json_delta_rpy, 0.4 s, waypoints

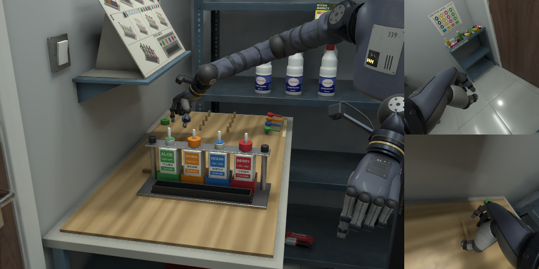R 531 -550 87, 20 7 -98, 33 -94 0, 41, tips 15 8 124, 15 85 125, 7 44 74, -10 40 66, -22 39 59. L 499 410 203, 24 -5 -97, -69 -71 -14, 0, tips 15 -37 124, 17 -57 126, 6 -44 74, -10 -40 66, -21 -39 60. Base. Camera 915 931 610, -29 -89 -35, -95 31 -1

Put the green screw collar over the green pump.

{"right": {"position": {"x": -9.4, "y": -162.6, "z": -20.8}, "rotation": {"roll": 2.3, "pitch": -7.0, "yaw": -14.9}, "grip": 0.42, "thumb": {"thumb_x": 0.0, "thumb_y": 0.1, "thumb_z": 0.0}, "index": {"index_x": 0.3, "index_y": -0.1, "index_z": -0.2}, "middle": {"middle_x": 0.0, "middle_y": 0.0, "middle_z": 0.1}, "ring": {"ring_x": -0.1, "ring_y": 0.1, "ring_z": -0.6}, "little": {"little_x": 0.3, "little_y": 0.1, "little_z": -0.3}}, "left": {"position": {"x": -0.1, "y": 0.2, "z": -0.4}, "thumb": {"thumb_x": -0.1, "thumb_y": 0.1, "thumb_z": 0.0}, "index": {"index_x": 0.0, "index_y": 0.1, "index_z": 0.0}, "middle": {"middle_x": 0.0, "middle_y": 0.0, "middle_z": 0.1}, "little": {"little_x": 0.8, "little_y": -0.4, "little_z": -0.3}}}
